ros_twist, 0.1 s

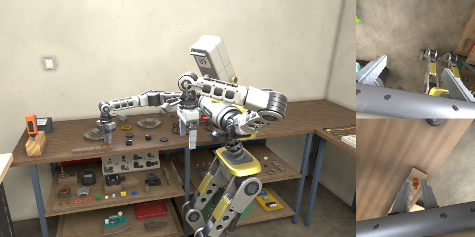R 591 -351 51, -1 0 -100, -66 75 0, 22. L 321 346 344, 0 0 -100, 0 -100 0, 110. Base. Camera 612 1277 789, -25 -90 -35, -96 26 1

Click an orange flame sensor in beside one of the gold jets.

right_twist: {linear: {x: 0.001, y: -0.002, z: -0.046}, angular: {x: 0.00, y: 0.00, z: 0.00}}
right_gripper: {position: 0.022}
left_twist: {linear: {x: 0.000, y: 0.000, z: 0.000}, angular: {x: 0.00, y: 0.00, z: 0.00}}
left_gripper: {position: 0.110}
cmd_vel: {linear: {x: 0.000, y: 0.000}, angular: {z: 0.00}}
